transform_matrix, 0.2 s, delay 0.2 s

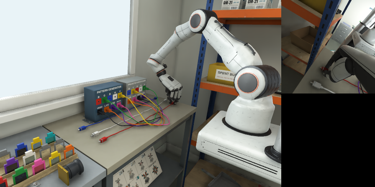R 518 -285 21, 1 -15 -99, -100 -2 -1, 0, tips 21 51 177, 23 80 178, 9 62 97, -14 57 86, -30 56 77. Base. Camera 6 783 427, 56 -77 -30, -79 -61 6
matrix: 0.015 -1.000 0.012 0.518 -0.989 -0.017 -0.149 -0.285 0.149 -0.009 -0.989 0.021; gripper: 0.000; thumb: 0.021 0.051 0.177; index: 0.023 0.080 0.178; middle: 0.009 0.062 0.097; ring: -0.014 0.057 0.086; little: -0.030 0.056 0.077
base: 0.000 0.000 0.000

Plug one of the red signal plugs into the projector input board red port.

matrix: 0.024 -1.000 0.007 0.517 -0.989 -0.025 -0.147 -0.283 0.148 -0.003 -0.989 0.040; thumb: 0.023 0.073 0.169; index: 0.026 0.059 0.170; middle: 0.009 0.062 0.091; ring: -0.014 0.058 0.081; little: -0.030 0.058 0.073
